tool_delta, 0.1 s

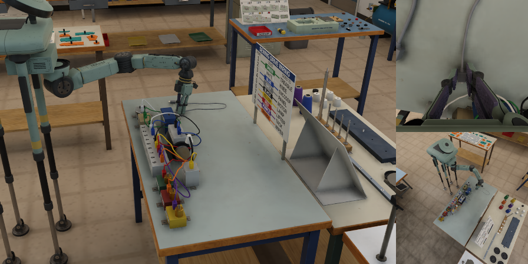R -81 1036 2101, -17 98 -13, 61 0 -79, 18. Base. Camera 1060, 1 49 87, 100 -1 0

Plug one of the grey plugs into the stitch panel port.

R500500498500500500490 B500500500
